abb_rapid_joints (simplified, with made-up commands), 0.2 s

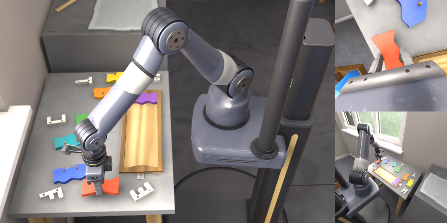R joints -39 49 80 0 51 -149, 447 315 897, 1 0 -100, 14 -99 0, 49. Torso joints 537. Base. Camera 174 1019 1921, 7 -71 -70, -100 -9 0
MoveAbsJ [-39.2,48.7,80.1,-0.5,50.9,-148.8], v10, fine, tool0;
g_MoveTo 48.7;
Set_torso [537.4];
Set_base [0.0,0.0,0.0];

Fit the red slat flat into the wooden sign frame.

MoveAbsJ [-37.9,42.2,88.9,0.1,48.5,-149.9], v300, fine, tool0;
g_MoveTo 39.1;
Set_base [0.1,-0.1,0.0];
